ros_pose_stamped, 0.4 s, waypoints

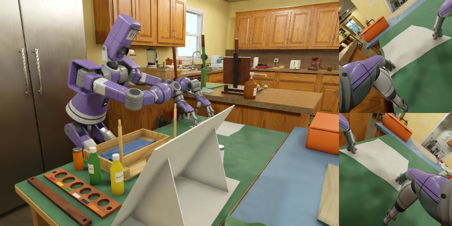R 584 93 17, -4 1 -100, 97 -23 -4, 96, tips 15 -12 123, 24 106 124, 6 105 126, -10 40 66. L 625 286 17, -4 1 -100, -97 22 4, 96, tips 15 12 123, 24 -106 124, 6 -107 126, -10 -41 66. Base. Camera 1045 -1130 424, -41 87 -26, 90 43 1
right_pose: {position: {x: 0.5845, y: 0.0932, z: 0.0175}, orientation: {x: -0.783, y: -0.622, z: 0.011, w: 0.017}}
right_gripper: {position: 0.0960}
right_thumb: {thumb_x: 0.0147, thumb_y: -0.0123, thumb_z: 0.1229}
right_index: {index_x: 0.0237, index_y: 0.1059, index_z: 0.1238}
right_middle: {middle_x: 0.0060, middle_y: 0.1047, middle_z: 0.1255}
right_ring: {ring_x: -0.0099, ring_y: 0.0399, ring_z: 0.0662}
left_pose: {position: {x: 0.6248, y: 0.2865, z: 0.0175}, orientation: {x: 0.624, y: -0.781, z: -0.018, w: 0.011}}
left_gripper: {position: 0.0960}
left_thumb: {thumb_x: 0.0146, thumb_y: 0.0118, thumb_z: 0.1229}
left_index: {index_x: 0.0237, index_y: -0.1061, index_z: 0.1238}
left_middle: {middle_x: 0.0060, middle_y: -0.1068, middle_z: 0.1255}
left_ring: {ring_x: -0.0099, ring_y: -0.0406, ring_z: 0.0658}
base: {forward: 0.0000, left: 0.0000, turn_left: 0.000}

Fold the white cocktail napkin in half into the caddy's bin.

right_pose: {position: {x: 0.5773, y: 0.0946, z: 0.0145}, orientation: {x: -0.783, y: -0.622, z: 0.017, w: 0.023}}
right_thumb: {thumb_x: 0.0148, thumb_y: -0.0123, thumb_z: 0.1224}
right_index: {index_x: 0.0237, index_y: 0.1061, index_z: 0.1235}
right_middle: {middle_x: 0.0063, middle_y: 0.1013, middle_z: 0.1265}
right_ring: {ring_x: -0.0100, ring_y: 0.0399, ring_z: 0.0663}
left_pose: {position: {x: 0.6181, y: 0.2881, z: 0.0136}, orientation: {x: 0.625, y: -0.780, z: -0.024, w: 0.018}}
left_thumb: {thumb_x: 0.0146, thumb_y: 0.0119, thumb_z: 0.1229}
left_index: {index_x: 0.0238, index_y: -0.1062, index_z: 0.1238}
left_middle: {middle_x: 0.0071, middle_y: -0.0994, middle_z: 0.1264}
left_ring: {ring_x: -0.0099, ring_y: -0.0405, ring_z: 0.0657}
base: {forward: -0.0002, left: -0.0001, turn_left: 0.000}
